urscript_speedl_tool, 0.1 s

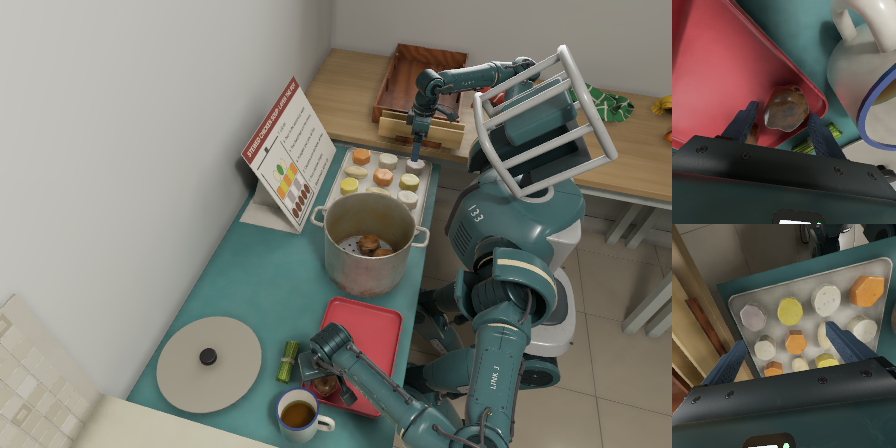R 272 825 1113, 0 100 0, -26 0 -97, 110. L 3 949 435, -4 99 16, -97 0 -25, 70. Base. Camera 985, 2 73 69, 100 -3 0

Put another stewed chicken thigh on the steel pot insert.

speedl(in_tool([0.000, 0.000, 0.000, 0.00, 0.00, 0.00]), a=5) # right
rq_move(0) # right
speedl(in_tool([0.000, 0.000, 0.000, 0.00, 0.00, 0.00]), a=5) # left
rq_move(103) # left
set_base([0.000, 0.000, 0.00])
